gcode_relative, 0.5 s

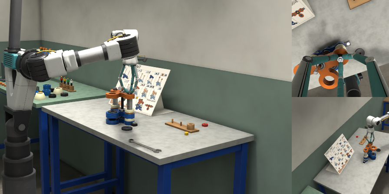R 606 -81 185, 0 1 -100, -78 -63 0, 14, tips 0 -13 199, 11 6 199, -13 8 199. Base. Camera -711 -2015 644, 58 79 -21, 81 -59 1

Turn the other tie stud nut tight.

G91 G1 X0.3 Y0.7 Z0.3 A0.2 B-0.1 C-62.7 S0.0
M100 (thumb) 0.0 5.6 -1.6
M100 (index) -7.5 -3.7 -3.6
M100 (middle) 7.1 -4.7 -3.5
